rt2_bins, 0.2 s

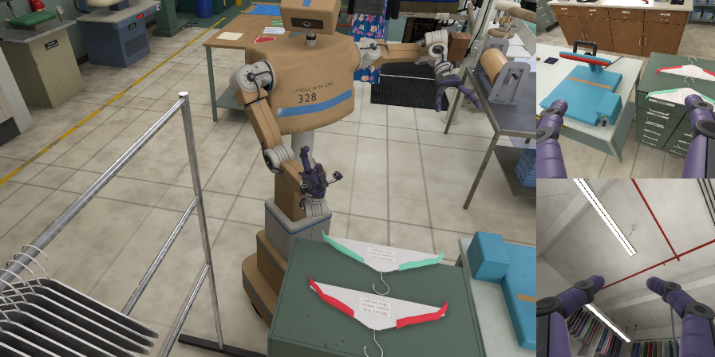R 514 -348 458, 19 -27 94, -97 9 23, 46, tips 0 -32 146, 0 31 147. L 455 326 408, 81 -35 -46, -41 -91 -2, 126, tips 0 75 146, 0 -74 147. Camera 1114 -836 979, -68 41 -61, 51 86 0

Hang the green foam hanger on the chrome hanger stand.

0 135 161 111 119 162 137 161 128 128 128 128 128 128 128 128 128 128 128 128 0 128 128 128 128 128 128
